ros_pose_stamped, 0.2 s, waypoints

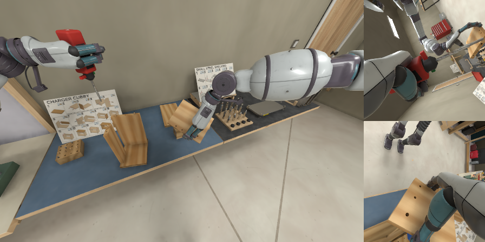R 640 -171 1027, 61 10 -79, -65 64 -41, 119, tips 22 -25 145, 30 140 148, 6 140 149. L 700 153 1352, 70 -71 -2, 71 70 -11, 0, tips 13 -57 141, 27 -38 131, 8 -44 97. Base. Head -11 41. Camera 203 -16 1443, 74 -14 -66, -19 -98 0
right_pose: {position: {x: 0.6398, y: -0.1709, z: 1.0265}, orientation: {x: -0.416, y: 0.849, z: -0.091, w: 0.312}}
right_gripper: {position: 0.1190}
right_thumb: {thumb_x: 0.0220, thumb_y: -0.0254, thumb_z: 0.1448}
right_index: {index_x: 0.0305, index_y: 0.1396, index_z: 0.1476}
right_middle: {middle_x: 0.0057, middle_y: 0.1396, middle_z: 0.1485}
left_pose: {position: {x: 0.6997, y: 0.1528, z: 1.3523}, orientation: {x: 0.239, y: 0.674, z: -0.305, w: 0.629}}
left_gripper: {position: 0.0000}
left_thumb: {thumb_x: 0.0133, thumb_y: -0.0565, thumb_z: 0.1406}
left_index: {index_x: 0.0274, index_y: -0.0381, index_z: 0.1309}
left_middle: {middle_x: 0.0081, middle_y: -0.0440, middle_z: 0.0974}
base: {forward: 0.0000, left: 0.0000, turn_left: 0.000}
head: {pan: -0.192, tilt: 0.714}

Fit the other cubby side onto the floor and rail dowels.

right_pose: {position: {x: 0.6139, y: -0.1515, z: 1.0221}, orientation: {x: -0.353, y: 0.852, z: -0.101, w: 0.372}}
right_thumb: {thumb_x: 0.0208, thumb_y: -0.0082, thumb_z: 0.1497}
right_index: {index_x: 0.0295, index_y: 0.1133, index_z: 0.1543}
right_middle: {middle_x: 0.0057, middle_y: 0.1320, middle_z: 0.1500}
left_pose: {position: {x: 0.6996, y: 0.1527, z: 1.3519}, orientation: {x: 0.239, y: 0.677, z: -0.304, w: 0.626}}
left_thumb: {thumb_x: 0.0174, thumb_y: -0.0749, thumb_z: 0.1328}
left_index: {index_x: 0.0268, index_y: -0.0346, index_z: 0.1278}
left_middle: {middle_x: 0.0085, middle_y: -0.0385, middle_z: 0.0926}
